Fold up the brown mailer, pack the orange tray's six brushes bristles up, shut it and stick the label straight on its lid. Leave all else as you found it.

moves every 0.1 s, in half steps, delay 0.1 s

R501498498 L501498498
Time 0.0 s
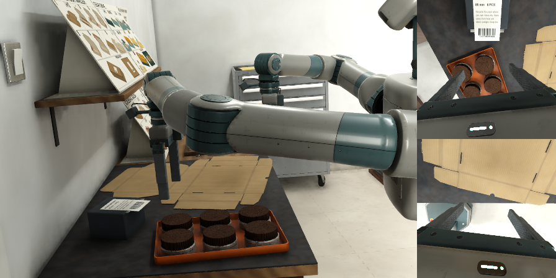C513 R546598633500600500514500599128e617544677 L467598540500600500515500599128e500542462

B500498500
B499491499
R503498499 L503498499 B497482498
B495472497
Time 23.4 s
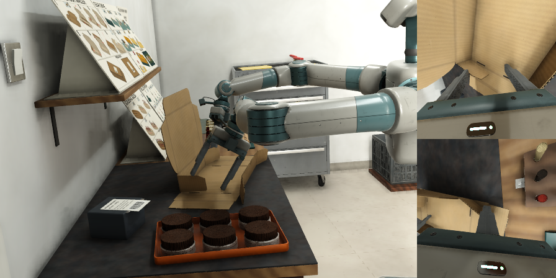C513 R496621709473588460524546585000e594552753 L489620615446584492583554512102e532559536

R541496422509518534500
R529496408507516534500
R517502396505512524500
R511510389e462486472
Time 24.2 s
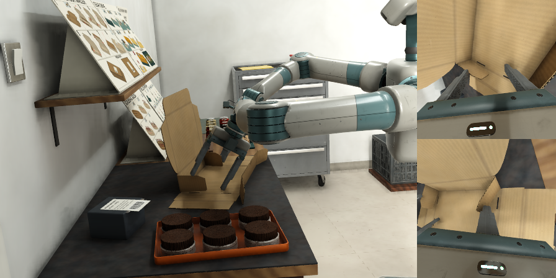C513 R500622678448580471524546585000e595545752 L489620616446584492583555512102e532558536

R427498468
R434496482
R452496490
R474494495
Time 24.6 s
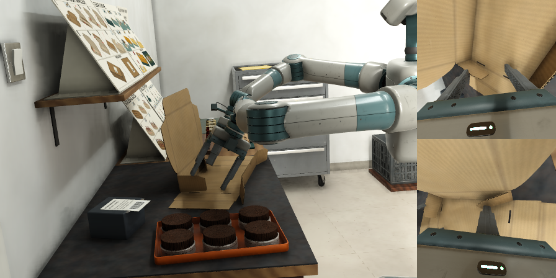C513 R489622673448580471524546585000e588545746 L489620616446584492583554512103e532558536

R505470504
R532436516
R563424525505498493500e545444533
R587436530512496481500e543436526
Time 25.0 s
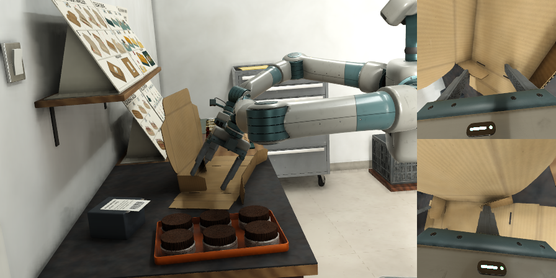C513 R491616675448580471524547585000e588544746 L489620615446584492583554512103e532558536

R612460529518494469500e537436516
R628480528522492464500e534446513
R604494522517494470500e525462509
R561500511
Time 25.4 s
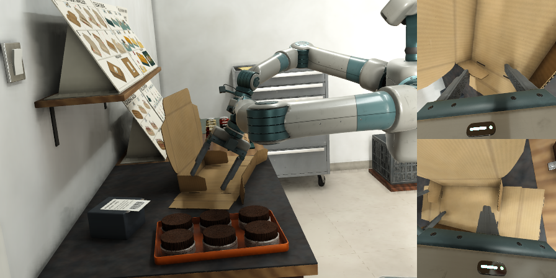C513 R509608680462590478527534590000e596533750 L489620615446584492583554512102e532558536

hold
hold
hold
hold
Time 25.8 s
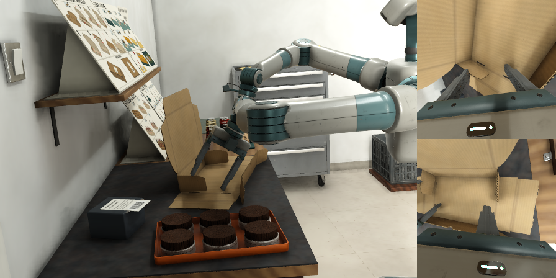C513 R514608681467592480528530591000e598530751 L489620615446584492583554512102e532558536

hold
R498502499
R496504498
hold
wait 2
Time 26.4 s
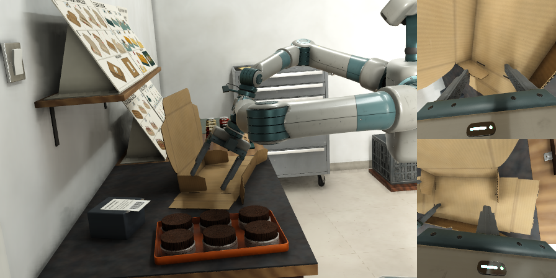C513 R514609681467592480528530591000e597530750 L489620616446584492583554512102e532558536

R549500508508498486500
R597498518516496474500
R636494529522494466500e527460508
R644494530523492462500e526458505
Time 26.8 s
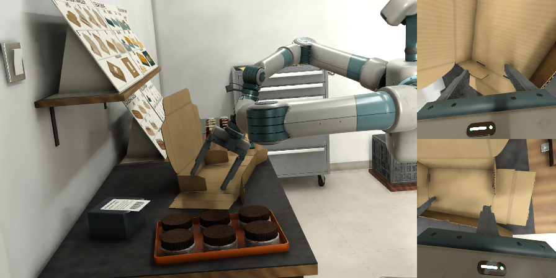C513 R524609683475596485529523593000e599529751 L489620615446584492583554512102e532558536

R636504529526492461500
R621520527523492462500
R592550519517494472500
R557572514
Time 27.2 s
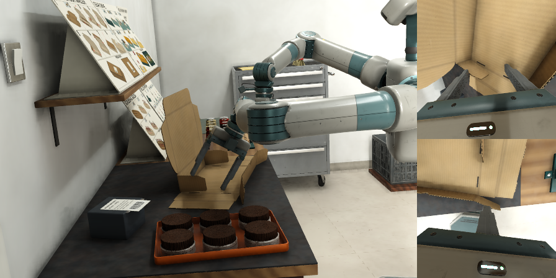C513 R546610688495600498527504596000e602523752 L489620615446584492583554512102e532558536

R504566521e485530500
R455542533502500496500
R418516538
R405506533
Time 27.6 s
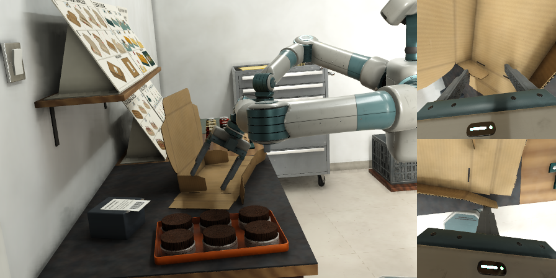C513 R544620693500600500526500596000e599528752 L489620616446584492583554512102e532558536

R400504515
R398504494e441514450
R402510466e430512435
R411512439e426512424
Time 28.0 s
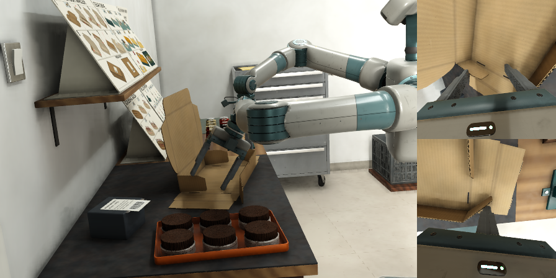C513 R527621693501600500527500596000e590531744 L489620616446584492583554512102e532558536

R430518421e431514424
R451520413e439516430
R476524411e452510440
R496522413
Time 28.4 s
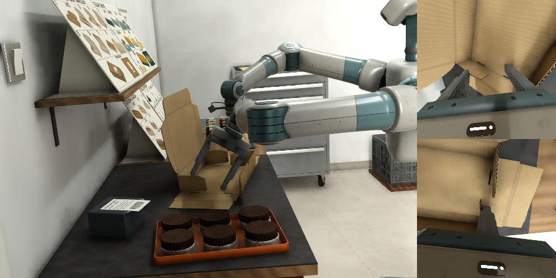C513 R518624679501600500526499596000e579533731 L489620616446584492583554512102e532558536

R516516419
R529512428
R534506443
R531504459
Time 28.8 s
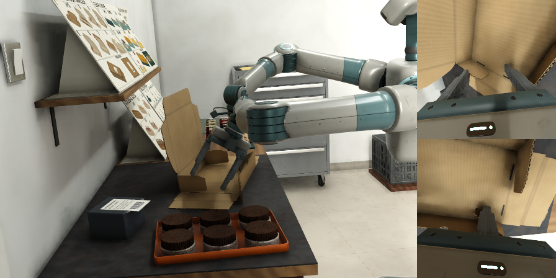C513 R522626666500600501526499596000e576533726 L489620615446584492583554512102e532558536

R521502477
R509496489
R499458497
R489416504e514454497
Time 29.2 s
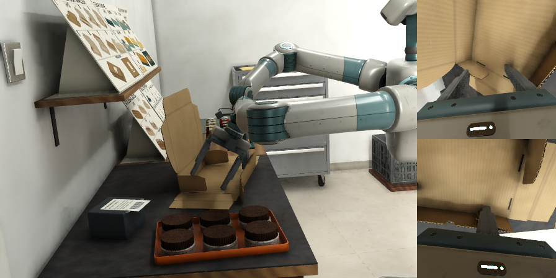C513 R524625663500600500526500596000e576531725 L489620615446584492583554512102e532558536

R485394520
R485402539
R486432566
R489456591
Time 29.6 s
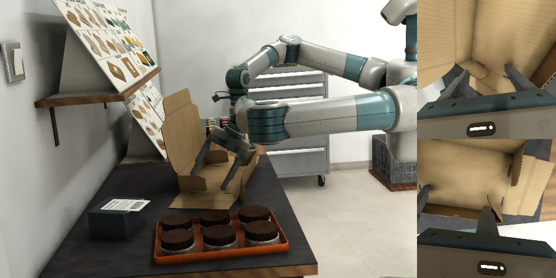C513 R522608669500600500526500596000e580523728 L489620615446584493583554512102e532558536

R490480612e542502558
R491492625e545508561
R495500631e545512561
R497506632e545520561
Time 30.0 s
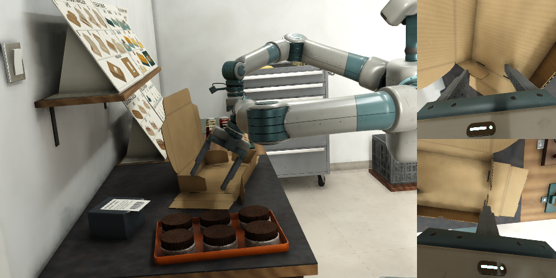C513 R520605689500600500526500596000e588524738 L489620615446584492583554512102e532558536

R502516630e546524559
R508528626e545528557
R517542621e548532556
R522550610e547534553
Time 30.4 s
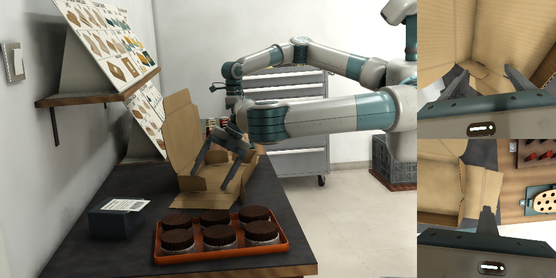C513 R521608709500600500526500596000e594527746 L489620615446584492583554512102e532558536

R519538576
R510520537
hold
hold
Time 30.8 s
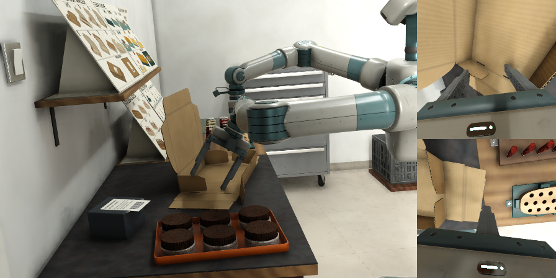C513 R524614721500600500526500596000e600532754 L489620616446584492583554512102e532558536

hold
R498524499
R498546499
R499566497
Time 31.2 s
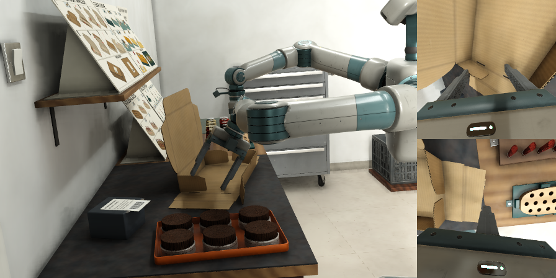C513 R524616721500600500526500596000e600532754 L489620616446584492583554512102e532558536

R497568497
R499560497
R499550497e494522499
R499532497e495512498
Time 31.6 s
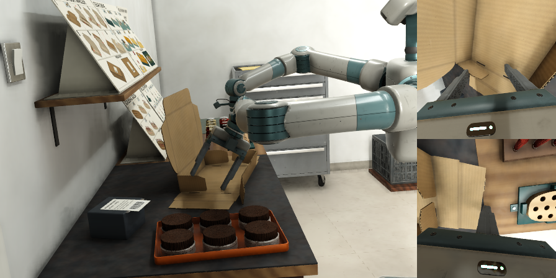C513 R524627721500600500526500596000e598538754 L489620616446584492583554512102e532558536

R497514492e493504495
R494504484e491500492
R492504474e486498487
R493500475
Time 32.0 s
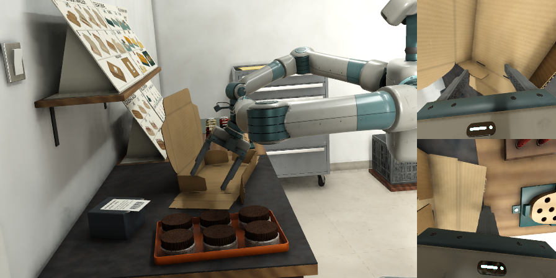C513 R523629720500600501527499596000e598539753 L489620616446584492583554512102e532558536

R495496481497498501500
R495484482492498503500
R494472480485498504500
R492458473478500506500
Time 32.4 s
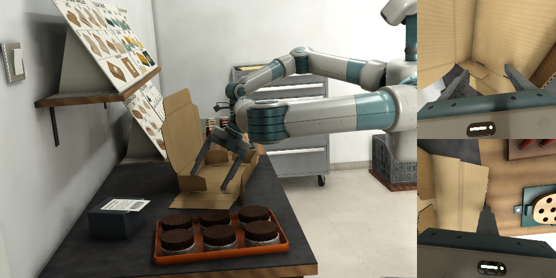C513 R523628719500600500526500596000e597538753 L489620616446584492583554512102e532558537

R491452466473500508500
R488452462473500508500
R489460465475498507500
R496490494492498503500
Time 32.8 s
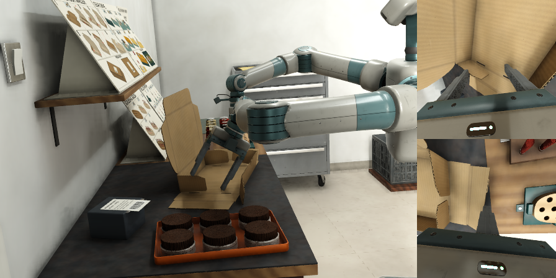C513 R522620716497599487526514596000e601538756 L489620616446584492583554512102e532558536

R506524527510498498500
R509550539525500493500e485502489
R505558524529500493500e469498476
R499538497524500500500
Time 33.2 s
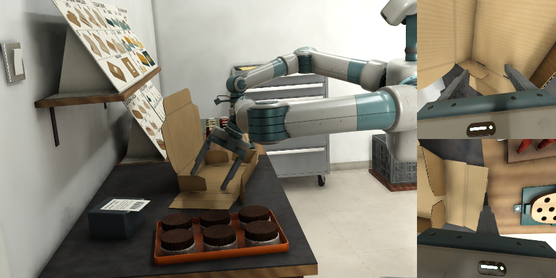C513 R523625719499600495526505596000e600539755 L489620615446584492583554512102e532558536

R494510478516500509500
R492470468510500522500
R489442460508500532500
R487422451508498536500
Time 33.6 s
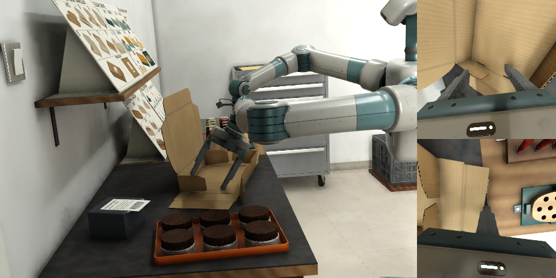C513 R522623717489599504527499596000e601535755 L489620616446584492583554512102e532558536

R485418443507498538500e525450502
R484422436506498531500
R482428431505500524500
R480438426
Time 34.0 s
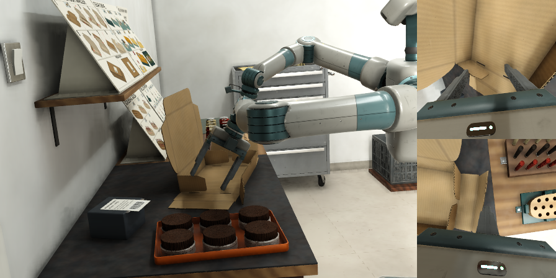C513 R520611709470595509526499596000e604528755 L489620615446584492583554512102e532558536

R479450423
R481462424
R481472428e461476455
R486482442
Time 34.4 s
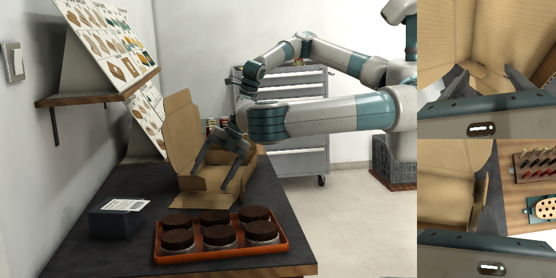C513 R516602695467594510527499596000e597521747 L489620615446584492583554512102e532558536

R489488456498498499530
R491496470
R493504475500500500540
R493514471500500500530
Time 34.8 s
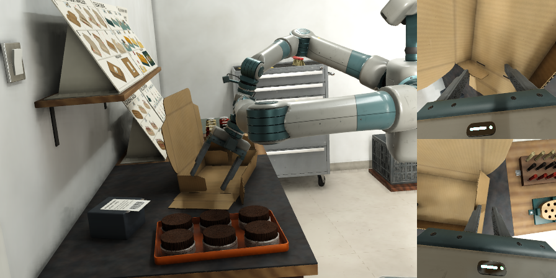C513 R515601689467594509526500597049e594520743 L489620615446584492583554512102e532558536

R490522463
R488530462
R489536465
R492540473
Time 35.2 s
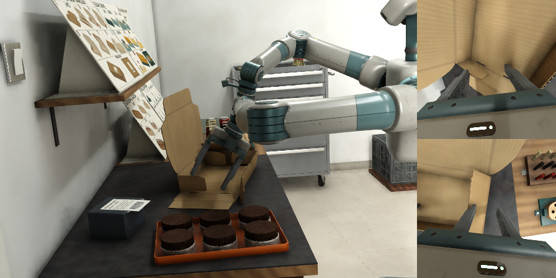C513 R513605683467594510526499596059e589522739 L489620615446584492583554512103e532558536

R494544480e480518487
R497548488e484518491
R499552493
R500556496
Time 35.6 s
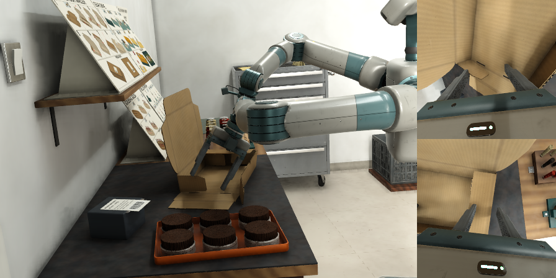C513 R513611681467594510526500596059e587523737 L489620615446584492583554512102e532558536

R499562497498500499493
R500566500
R500560504501500498493
R501546507
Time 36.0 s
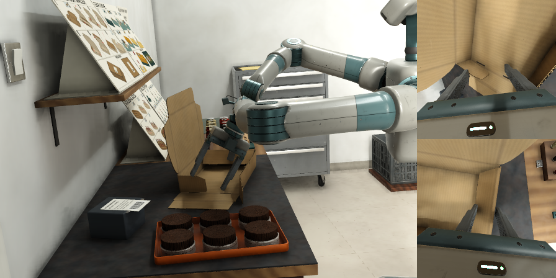C513 R513622680467594509526500596045e584530737 L489621615447584492584554512102e532558536

R502536510501500498493
R503524514
R504514517500500500486
R504504517
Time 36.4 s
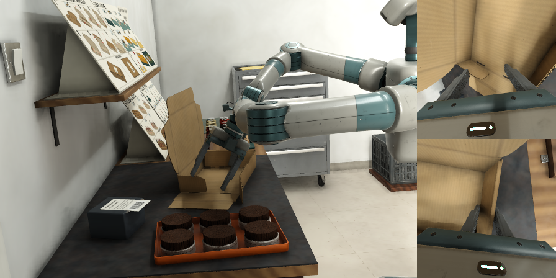C513 R513626682467594508526501596028e585533739 L489621615447584493584554512102e532558536

R503500514503500499490
R504498517507500499490
R503496514510500498490
R503494514512500497490
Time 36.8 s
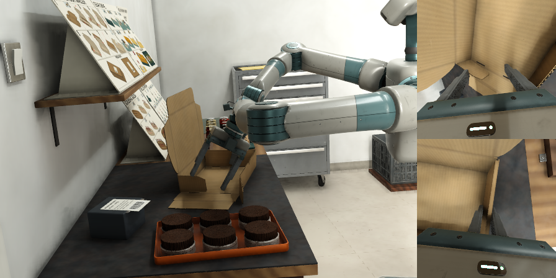C513 R514626684467594509527500596016e585533739 L489621615447584493584553512102e532558536

R503494512512498497492
R501494512510498498494e492484483
R501498507507500499495e493488486
R501498507505500498495
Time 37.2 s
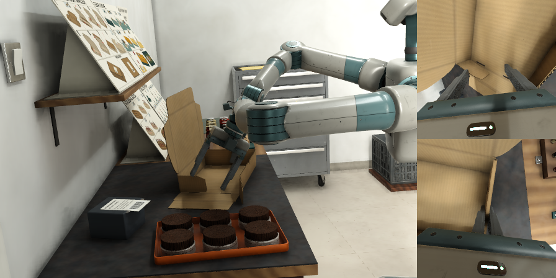C513 R514625684468594511526497597009e585531738 L489620615447585493584553512102e532558536

hold
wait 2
R500500504 L504490500499500493500
R499500502 L506450501500498491460
R500500500 L510426507505492489460
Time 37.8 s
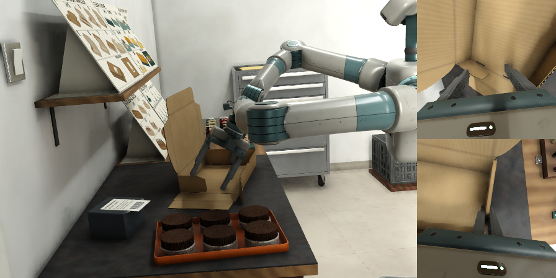C513 R514625685468594511526498597009e586531739 L489620615449585492584552512103e532557537

R503498497 L513416515515486487460
L516444522521480481460
L513468530527474479460
L513486536528472475477
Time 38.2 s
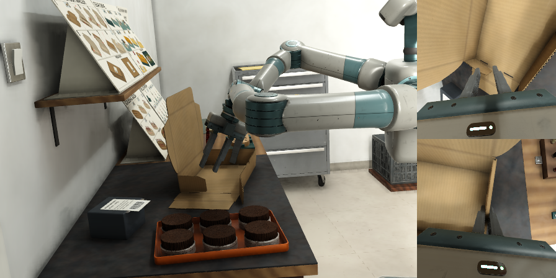C513 R514625684468594511526497596008e585530738 L491608618457590496587543524012e532553537

L514492539530472476500
R502502501 L513492541531472474500
L514492539531472474500
L513492541531472474500
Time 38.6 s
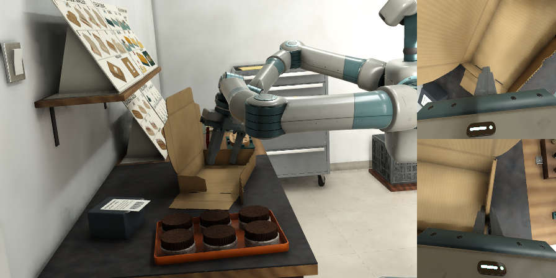C513 R513625684468594511526498597008e585530738 L493607624468595504586527543000e532555539

L513492541530472476500
L513492541530472476500
L513490541530470476500
L513488541530470476500e501518498
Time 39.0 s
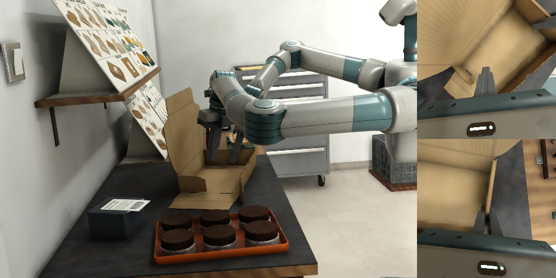C513 R513625684468594511526498597008e585530738 L495606631481597518580505560000e532559540

L513488541530472476500e501520498
L511486540530472476500
L511488540531472474500
L508488541533470475500
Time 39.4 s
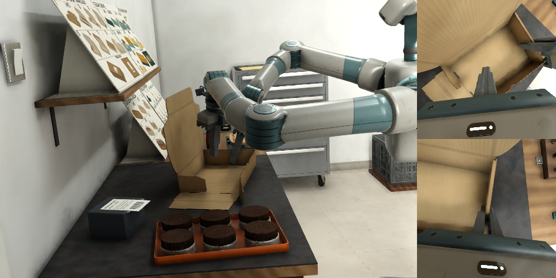C513 R513625684468594511526498597008e585530738 L497604638490594532568482572000e532562540

L509488543533472475500
L510490552530472476500
L511494566529474473500
L512506588530480472500
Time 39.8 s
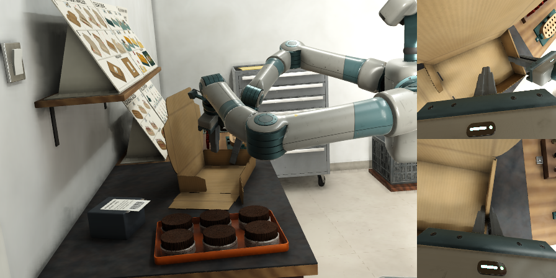C513 R513625684468594511526498597008e585530738 L498602646497587548550459576000e532568539

L511514610529486469500
L513522626529490469500
L510524636529492469500
L511526640529492469500e511550605
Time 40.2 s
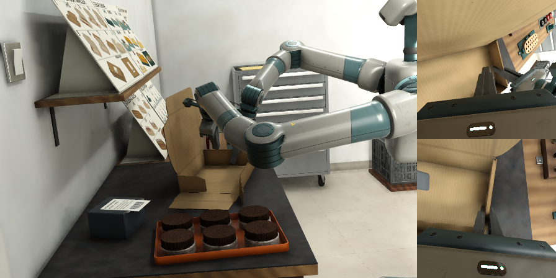C513 R513625684468594511526498597008e585530738 L499604666508576564531437571000e532578553

L511524634526492470500
L508516595518492479500
hold
L501500512
